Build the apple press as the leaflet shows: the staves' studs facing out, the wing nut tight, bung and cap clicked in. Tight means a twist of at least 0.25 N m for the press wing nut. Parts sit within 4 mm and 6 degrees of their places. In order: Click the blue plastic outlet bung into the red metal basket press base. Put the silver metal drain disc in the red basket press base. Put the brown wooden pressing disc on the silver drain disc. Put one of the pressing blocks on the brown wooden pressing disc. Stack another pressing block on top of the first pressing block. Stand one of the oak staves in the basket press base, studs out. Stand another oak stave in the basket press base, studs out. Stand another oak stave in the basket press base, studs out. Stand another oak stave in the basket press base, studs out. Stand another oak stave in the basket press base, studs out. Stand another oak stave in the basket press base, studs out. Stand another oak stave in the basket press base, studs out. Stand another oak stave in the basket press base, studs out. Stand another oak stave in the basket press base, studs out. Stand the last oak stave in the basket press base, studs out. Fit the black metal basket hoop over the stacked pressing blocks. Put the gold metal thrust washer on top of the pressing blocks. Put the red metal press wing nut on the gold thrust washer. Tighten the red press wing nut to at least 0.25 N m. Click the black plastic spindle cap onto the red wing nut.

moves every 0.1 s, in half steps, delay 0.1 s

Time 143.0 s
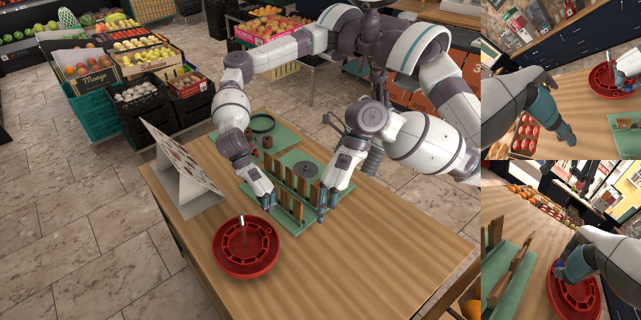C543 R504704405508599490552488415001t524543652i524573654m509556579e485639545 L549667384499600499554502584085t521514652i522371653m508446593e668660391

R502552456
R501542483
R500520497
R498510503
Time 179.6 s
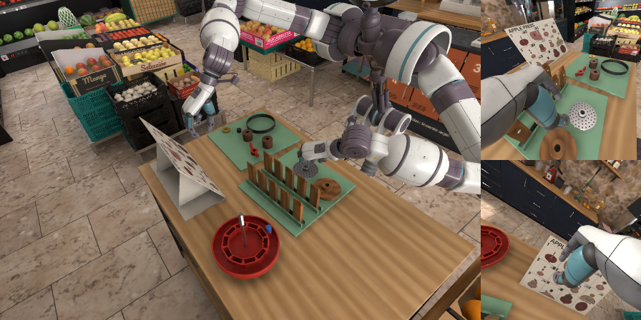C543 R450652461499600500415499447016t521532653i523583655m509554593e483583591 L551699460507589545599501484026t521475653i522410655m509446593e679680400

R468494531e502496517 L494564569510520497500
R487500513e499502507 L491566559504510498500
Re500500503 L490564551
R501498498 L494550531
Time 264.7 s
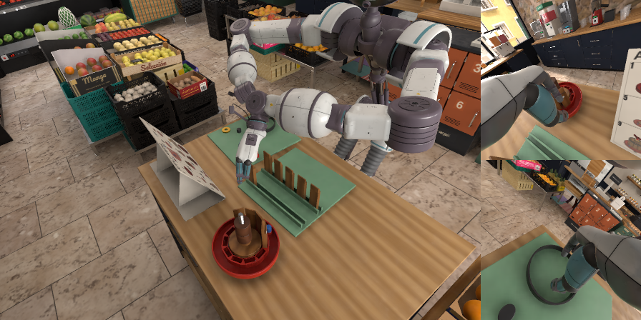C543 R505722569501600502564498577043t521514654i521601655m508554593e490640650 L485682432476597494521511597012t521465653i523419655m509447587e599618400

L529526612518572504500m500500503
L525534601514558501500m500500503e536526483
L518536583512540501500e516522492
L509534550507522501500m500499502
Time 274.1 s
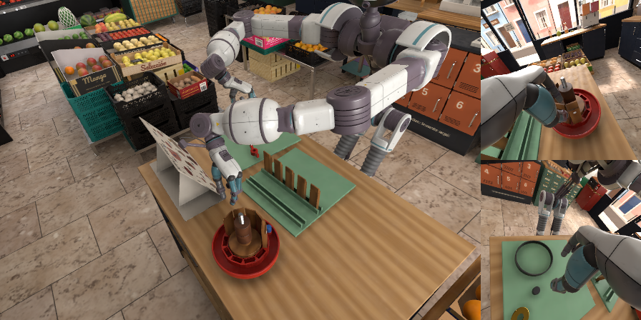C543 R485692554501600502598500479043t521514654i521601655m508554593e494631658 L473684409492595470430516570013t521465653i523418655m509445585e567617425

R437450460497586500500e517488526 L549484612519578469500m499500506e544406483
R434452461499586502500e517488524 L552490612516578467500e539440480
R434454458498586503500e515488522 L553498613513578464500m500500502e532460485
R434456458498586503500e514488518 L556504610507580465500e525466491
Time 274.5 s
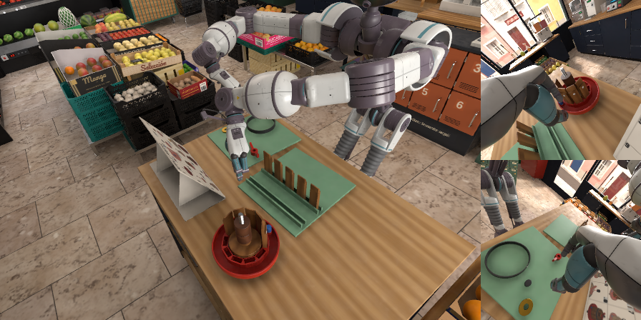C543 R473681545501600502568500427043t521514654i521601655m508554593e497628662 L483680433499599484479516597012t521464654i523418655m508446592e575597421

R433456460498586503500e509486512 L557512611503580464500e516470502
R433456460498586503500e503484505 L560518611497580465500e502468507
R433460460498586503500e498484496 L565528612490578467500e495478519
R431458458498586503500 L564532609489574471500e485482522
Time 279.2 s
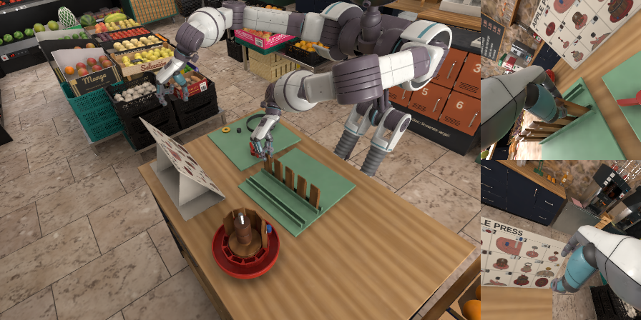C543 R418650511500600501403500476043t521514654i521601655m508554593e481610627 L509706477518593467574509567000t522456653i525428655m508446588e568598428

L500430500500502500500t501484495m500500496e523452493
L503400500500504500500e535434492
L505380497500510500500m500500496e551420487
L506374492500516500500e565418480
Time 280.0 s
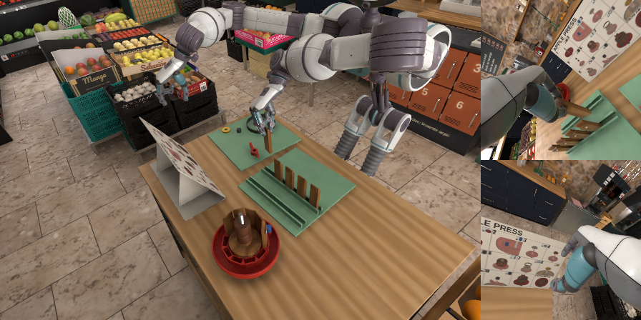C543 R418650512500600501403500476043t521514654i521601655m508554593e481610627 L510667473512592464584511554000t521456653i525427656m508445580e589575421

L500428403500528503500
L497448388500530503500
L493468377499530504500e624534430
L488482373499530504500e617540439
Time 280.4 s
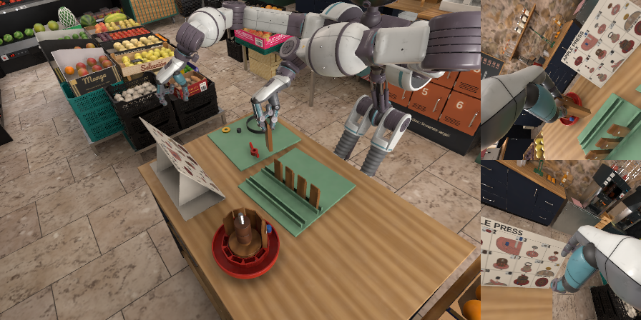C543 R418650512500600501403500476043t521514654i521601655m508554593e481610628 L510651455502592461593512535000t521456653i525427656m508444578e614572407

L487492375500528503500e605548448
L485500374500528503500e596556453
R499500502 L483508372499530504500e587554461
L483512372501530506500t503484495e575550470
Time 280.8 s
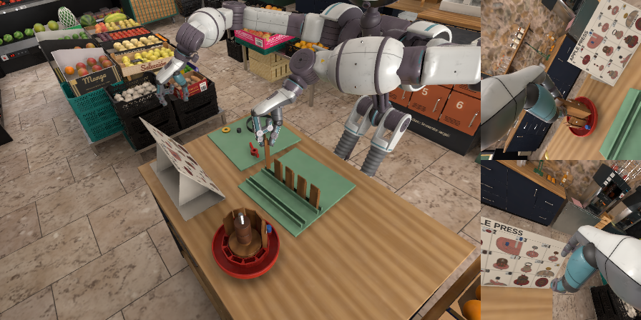C543 R418651512500600501403500476043t521514654i521601655m508554593e481610627 L507649429493592462598514515000t521456653i525427656m508444578e636581397

L483518372502530504500e563548475
L482520374502530504500e550542481
L479524374502530504500
L480524377502528504500
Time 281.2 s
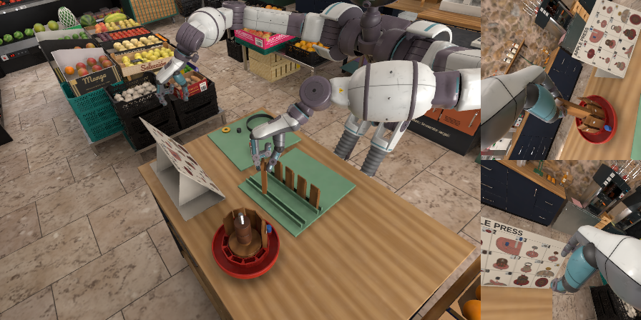C543 R418650511500600501403500476043t521514654i521601655m508554593e481610628 L504651404483592464598516494000t522456653i525427656m508444578e649590392

L480526383500526503500
L481528388500526503500
L481530391502526504500
L484532391501528506500
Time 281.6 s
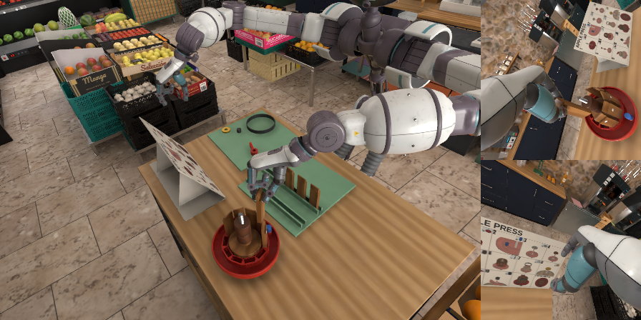C543 R418650512500600501403500476043t521514654i521601655m508554593e481610628 L500656380475592469595518475000t522456653i525427656m508444578e650599389

L483538395499528504500e467574490
L486544402500526503500e461570495
L491550437500522503500e467560497
L504556485500520503500e488550496
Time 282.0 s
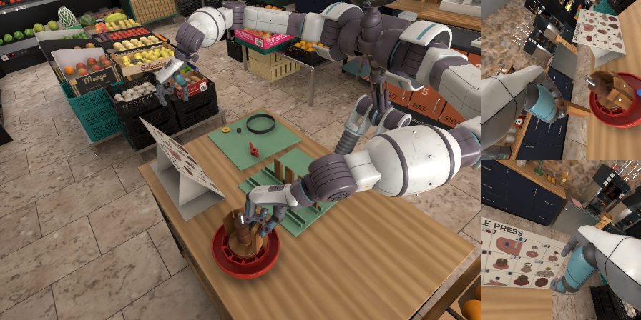C543 R418650511500600501403500476043t521514654i521601655m508554593e481610628 L496663358467591475588520457000t522456653i525427656m508444578e644614387

L514558534499520502500e515536497
L526564571499520502500e532532495
L525572578500516503500t504484495e532534495
L520578562502510501500e525532497
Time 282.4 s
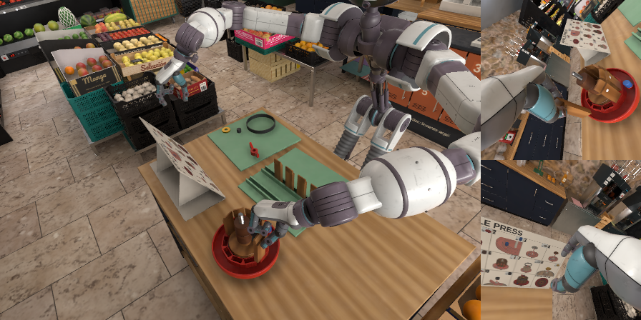C543 R418650511500600501403500476043t521514654i521601655m508554593e481610628 L498676362463591481581521445000t522456653i525427656m508444578e645623386

L510570536500506500500e511528499
L503554515e503522500
L500530503e497514500
hold
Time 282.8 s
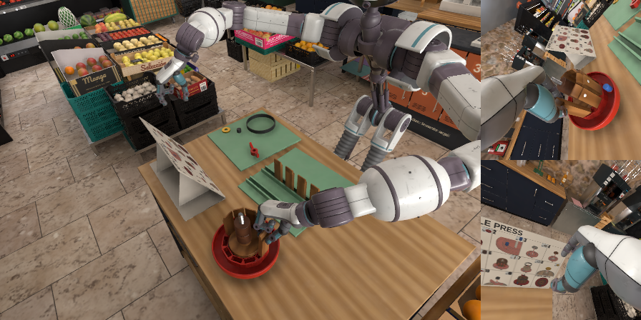C543 R418650511500600501403500476043t521514654i521601655m508554593e481610628 L501690371461591482578522441000t523456654i525427656m508444578e648628386

hold
hold
hold
L496500502
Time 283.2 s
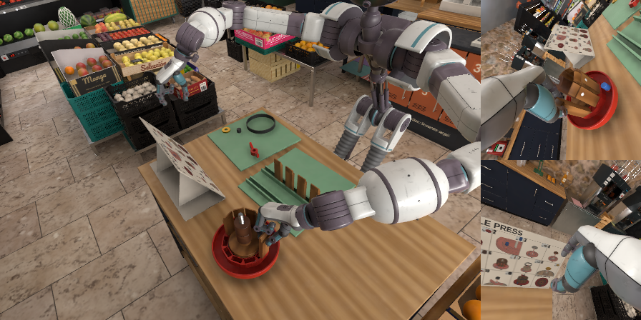C543 R418650512500600501403500476043t521514654i521601655m508554593e481610627 L501691371461591483578522441000t523456654i525427656m508444578e648629386

L493502502503502500500
L491502505
L489502507
L492502507500502500500
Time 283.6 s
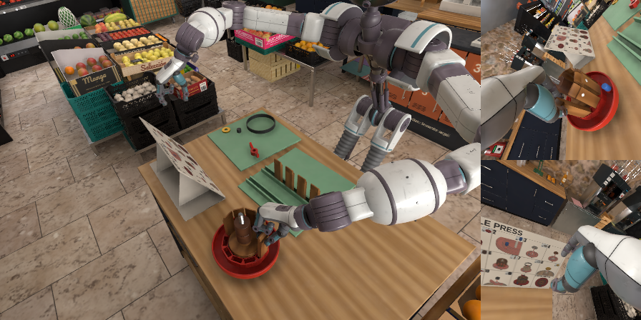C543 R418650512500600501403500476043t521514654i521601655m508554593e481610628 L500692371461591484577522441000t523456654i525427656m508444578e647630386

L495504503
L499508502
L500510500
L501512498
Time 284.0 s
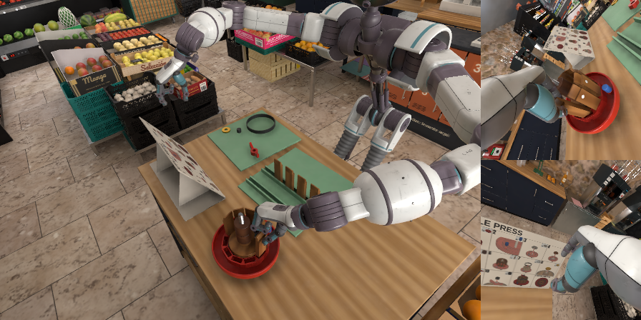C543 R418650512500600501403500476043t521514654i521601655m508554593e481610628 L499692372461591484577522440000t523456654i525427656m508444578e646630386

L501512498
L499512502
L498510503
L496508505
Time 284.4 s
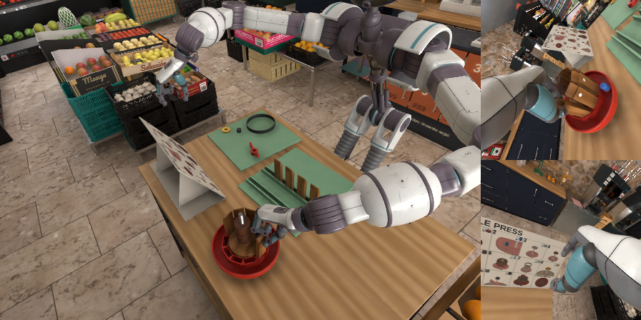C543 R418650511500600501403500476043t521514654i521601655m508554593e481610628 L499695372461591484577522440000t523456654i525427656m508444578e645632386

L493506505502500501500
L493506505
L495508503
L496510505500500503500
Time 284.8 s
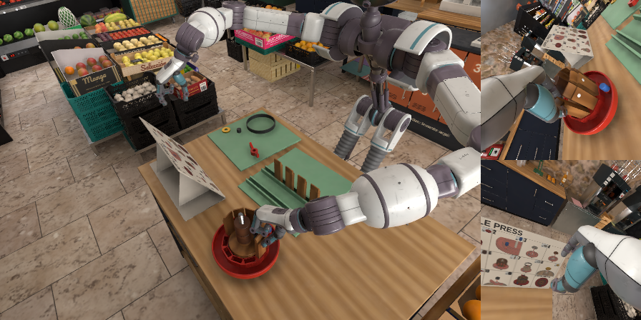C543 R418650512500600501403500476043t521514654i521601655m508554593e481610628 L498697373461591485577523440000t522456654i525427656m508444578e644633386

L496512505
L498512503e497500500
L498510503
L498508503502500501500
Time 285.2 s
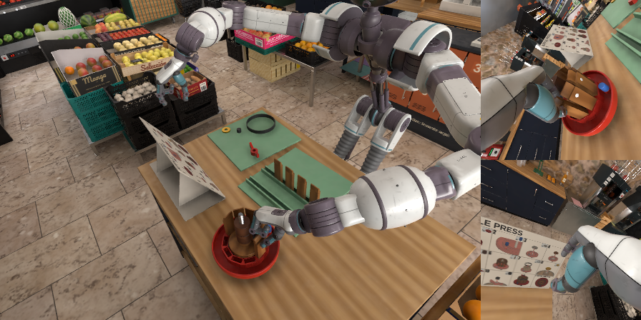C543 R418650511500600501403500476043t521514654i521601655m508554593e481610628 L497699374460591485576524440000t522456653i525427656m508444578e644634386

hold
hold
L498502499t503489497i501513496
L498500499t501496499i500504499
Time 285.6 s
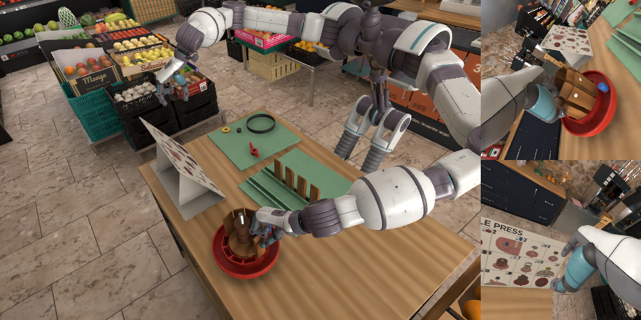C543 R418650512500600501403500476043t521514654i521601655m508554593e481610628 L497700374460590485576524440000t522455653i525427656m508444578e644634386

Lt500501500i500499500
L499496502500500500500
L499482502t500501500
L500464500t500501500i500500499
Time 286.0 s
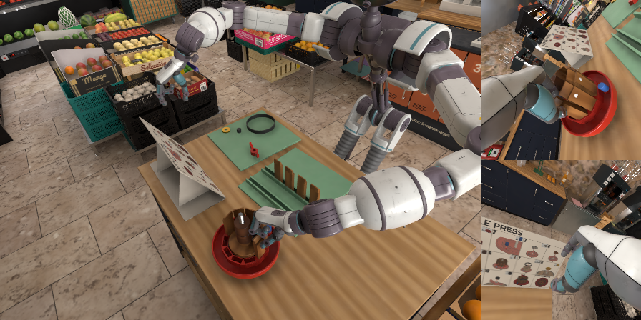C543 R418650512500600501403500476043t521514654i521601655m508554593e481610628 L497699374460590486576524440002t521457653i524425656m508444578e644634386

L503440502t501503500i500497500
L509426512500504500500t500507499i499493499m500502503e510464497
L517428539501522496500t500508499i498492499m500501505e508470499
L527446569502544491500t500505500i499496499m500500507e494484501
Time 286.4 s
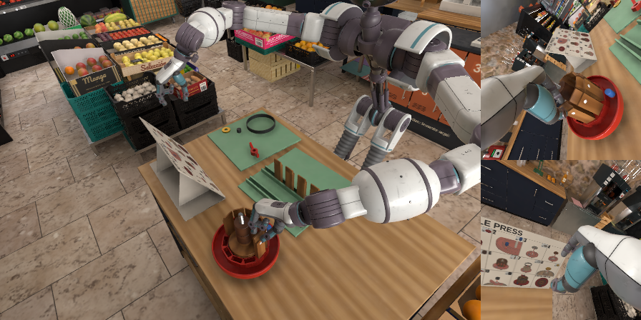C543 R418650511500600501403500476043t521514654i521601655m508554593e481610628 L497689375460590486576524440006t522460653i524422656m508445579e646629386

L528466594503564487500m500500508e469496504
L524476605502576484500i500501500m500500505e443498508
L522492614499582482500e419498512
L521500619496584482500m500500503e405494517
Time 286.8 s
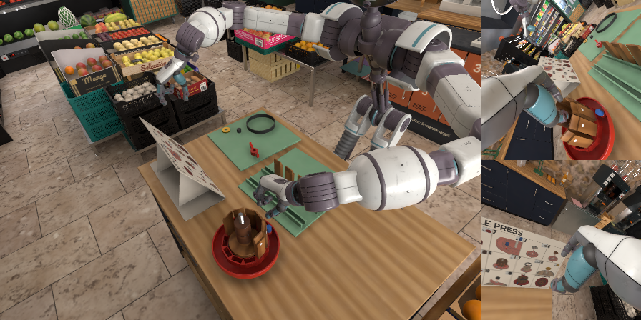C543 R419650512500600501403500476043t521514654i521601655m508554593e481610628 L503680393464593501548520415013t522465653i523418655m508446588e641627386

L521504619495584481500e399492522
L520506620492582481500i500501500e395490527
L520512620491582483500m500500503e396490532
L521516621488582486500e397488536
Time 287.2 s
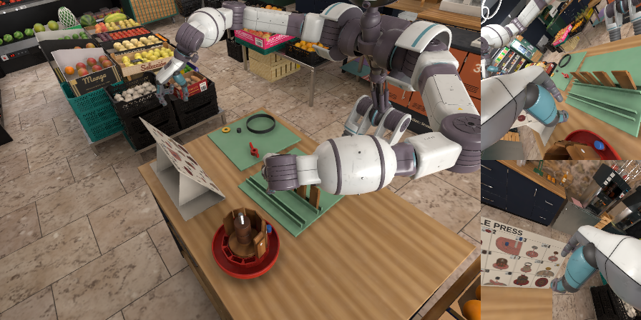C543 R418651512500600501403500476043t521514654i521601655m508554593e481610627 L508681418480597514494513401013t522465653i523418655m509446590e623626390

L524518621486582486500e398488542
L526520622484578488500e408488542
L527522621489562491500e429492535
L529528615492540494500e449502526
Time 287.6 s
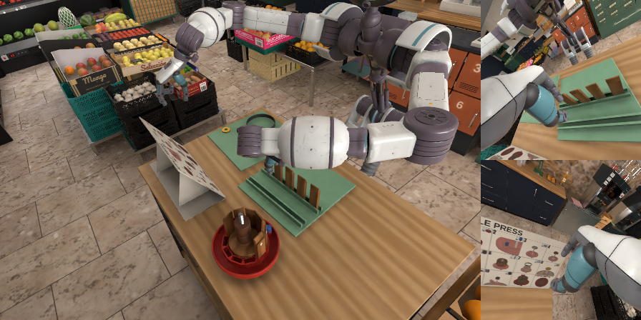C543 R418650511500600501403500476043t521514654i521601655m508554593e481610627 L513684442495599511442506419012t522465653i523419655m509446592e604623397

L527528598497520498500e469508516
L526530577e487512507
L515530542
L506530515501500498500
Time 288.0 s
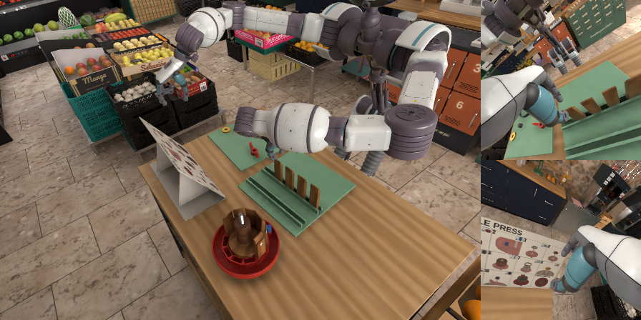C543 R418650512500600501403500476043t521514654i521601655m508554593e481610628 L519689463499600508428505431012t522465653i523419655m509446592e597624401

L499518502
hold
L500500500
hold
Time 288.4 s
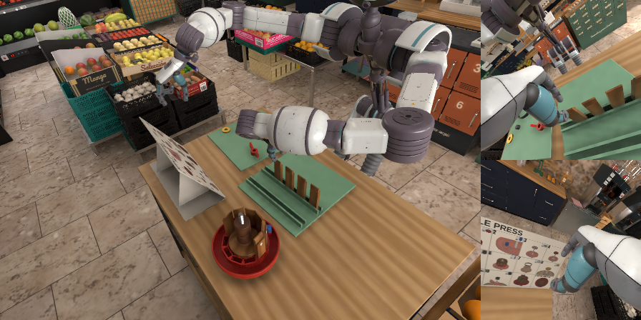C543 R418650511500600501403500476043t521514654i521601655m508554593e481610628 L519693465500600508428505431012t522465653i523419655m509446593e596626401

hold
hold
L499514502
L499530502
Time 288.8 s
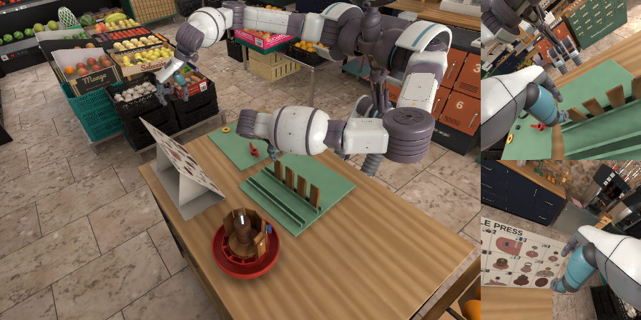C543 R418650512500600501403500476043t521514654i521601655m508554593e481610628 L520693465500600508428506431012t522465653i523419655m509446593e596626401

L500546500
L500550500e499520502
L500546500e499516502
L500532500e499512502
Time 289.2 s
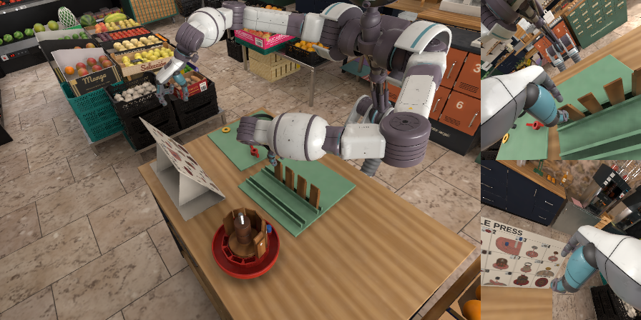C543 R418650512500600501403500476043t521514654i521601655m508554593e481610628 L519702465500600508428506431012t522465653i523419655m509446593e596630401

L500516500
L500504500
hold
hold
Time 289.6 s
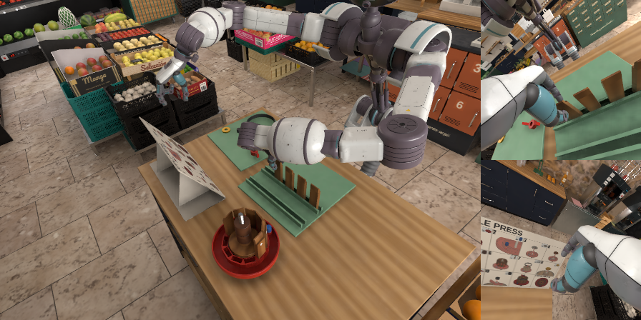C543 R418650512500600501403500476043t521514654i521601655m508554593e481610628 L519706465500600508428506431012t522465653i523419655m509446593e595632402

Lt500496500i500503500
Lt500495500i500504500
Lt499495500i500504500
Lt499495500i500504500
Lt500495500i501504500
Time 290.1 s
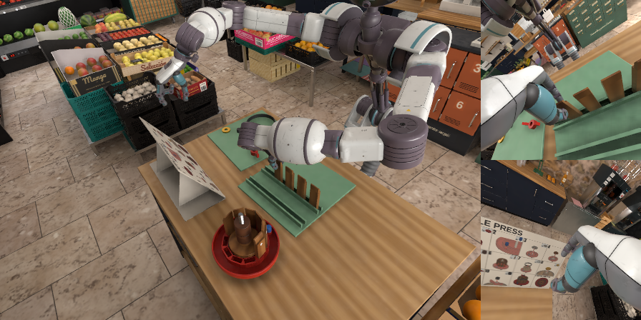C543 R418650512500600501403500476043t521514654i521601655m508554593e481610628 L519706465500600508428506431006t521460653i523423655m509446593e595632402

Lt500495500i500505500
Lt500495500i500505500
Lt500497499i500503499
Lt501492497i501508497m500500497
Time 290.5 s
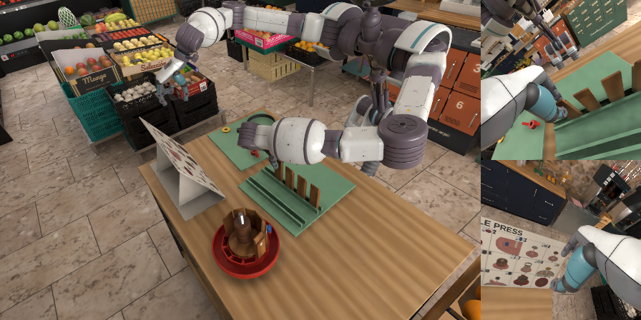C543 R418650512500600501403500476043t521514654i521601655m508554593e481610628 L519706465500600508428506431001t521457654i524426656m509446593e595632402

Lt502486495i502513495m500501496
L500492500i502513495
L500476500t501485495i502514495m500500496
L494454498500498500500i502513496m500500496
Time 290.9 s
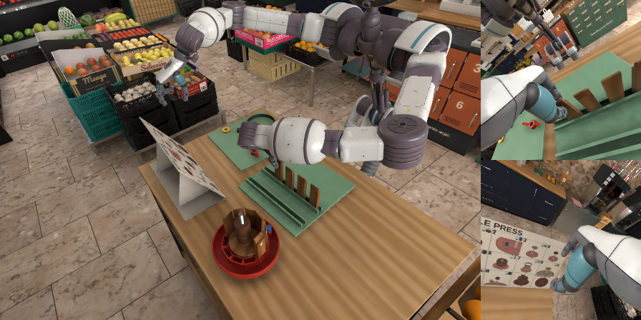C543 R418650511500600501403500476043t521514654i521601655m508554593e481610628 L519705465500600508428506431000t521456653i524427654m509447589e595632402

L482434496500494500500m500500496e497466500
L454430487499476502500t502486496m500500496e492462504
L423446475498452503500e491472505
L400464462498432503500i502514495m500500496e491484505
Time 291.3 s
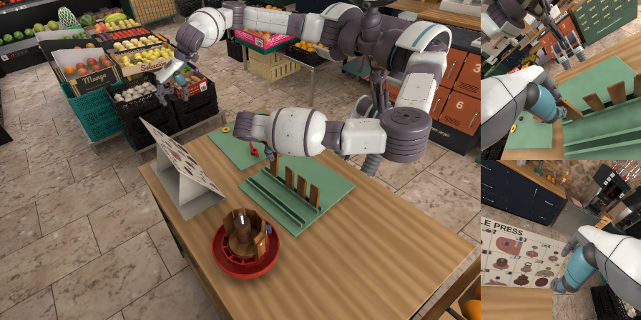C543 R418650512500600501403500476043t521514654i521601655m508554593e481610627 L513692463498600507437504423000t521455653i524427655m509446584e595626402

L392480453498422503500e495490503
L388488448496416502500m500499497e499490502
L389492443495414503500e499488502
L391496437495414503500e499486502
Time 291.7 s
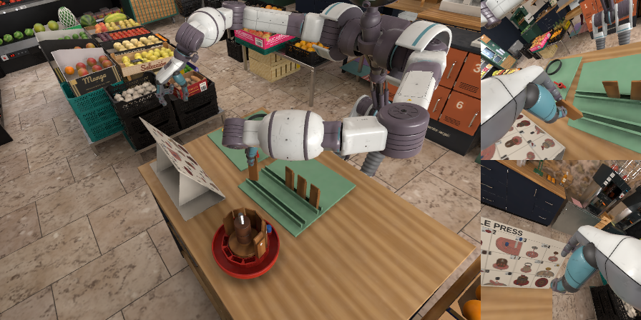C543 R418650511500600501403500476043t521514654i521601655m508554593e481610628 L491688453495600502487502401000t521456653i524427654m509446580e593623403

L395496430493414505500m500499499e498480503
L400500426493414502500e492478507
L404500419493414502500e490472510
L410504414493414502500e486472512
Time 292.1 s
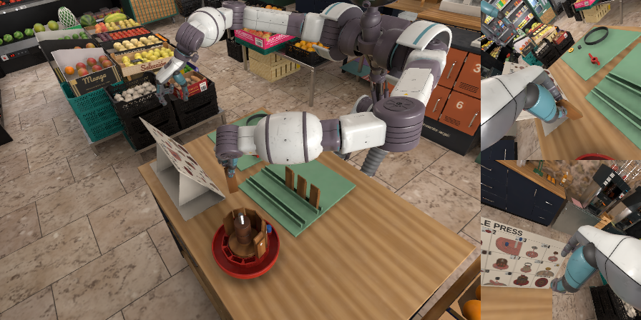C543 R418650512500600501403500476043t521514654i521601655m508554593e481610628 L470687438497600495546497411000t521456653i524427654m509444579e590619405

L417502404493414502500e480468515
L429502396494414501500e480460520
L444504387493412499500e480456522
L469506381494418498500e485458519
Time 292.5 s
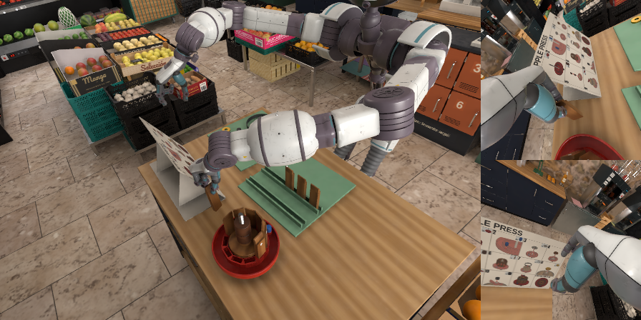C543 R418650512500600501403500476043t521514654i521601655m508554593e481610628 L454688417503600492589494454000t521456653i524427654m509444579e585613409

L494504378496428499500e501462508
L521504386496446499500e521472493
L543506407496470502500e537482476
L545510436
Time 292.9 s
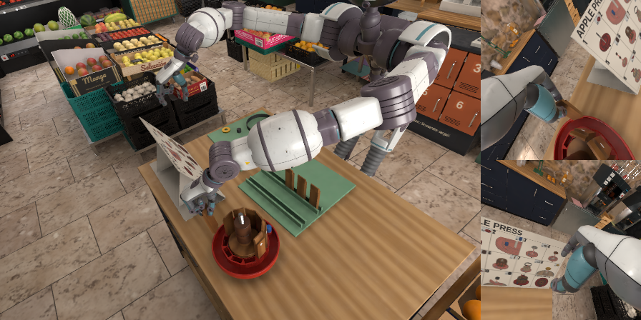C543 R418651512500600501403500476043t521514654i521601655m508554593e481610628 L455689394509599493600491498000t521456653i524427654m509444579e584607411

L527514465497498500500
L509520492
hold
hold
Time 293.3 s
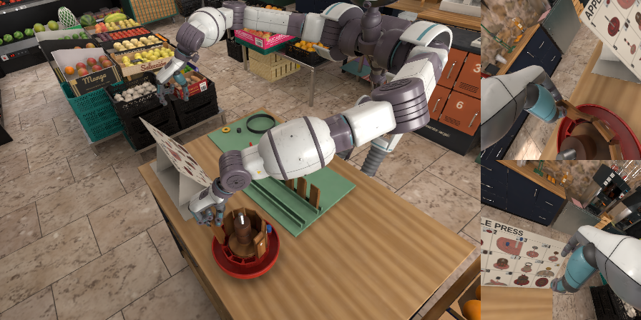C543 R419650511500600501403500476043t521514654i521601655m508554593e481610627 L460692388508599492600492500000t521456653i524427654m509444579e589607407

hold
hold
hold
hold
